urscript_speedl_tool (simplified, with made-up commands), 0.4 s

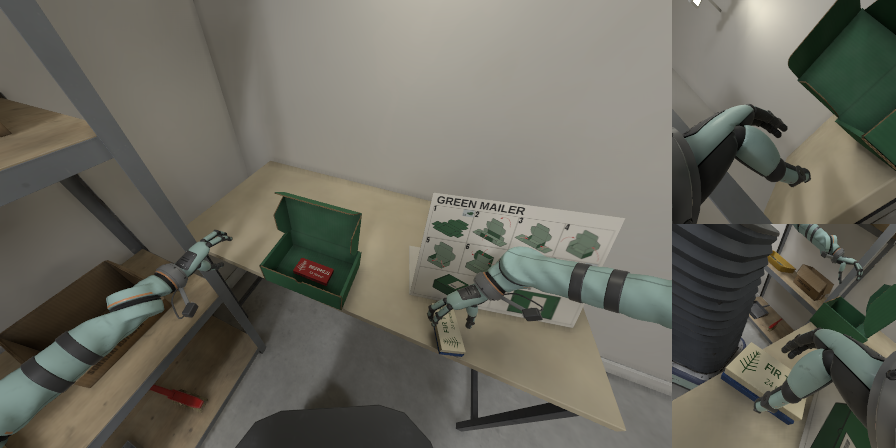R 287 562 219, -3 97 -26, -100 0 9, 72, tips 13 -3 105, 18 81 105, 4 82 105. L -295 473 368, 27 71 65, -27 70 -66, 60, tips 13 -3 104, 18 -76 105, 3 -76 106. Base. Head -3 39. Camera 613, 0 71 71, 100 -1 0

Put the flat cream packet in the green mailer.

right: speedl(in_tool([-0.013, 0.000, 0.046, 0.00, 0.00, 0.00]), a=5)
right: rq_move(62)
right: set_thumb([0.000, 0.009, -0.001])
right: set_index([0.001, -0.013, -0.001])
right: set_middle([0.000, -0.017, 0.001])
left: speedl(in_tool([0.000, 0.000, 0.000, 0.00, 0.00, 0.00]), a=5)
left: rq_move(65)
left: set_thumb([0.000, 0.000, 0.000])
left: set_index([0.000, 0.000, 0.000])
left: set_middle([0.000, 0.000, 0.000])
set_base([0.000, 0.000, 0.000])
set_head([0.00, 0.00])
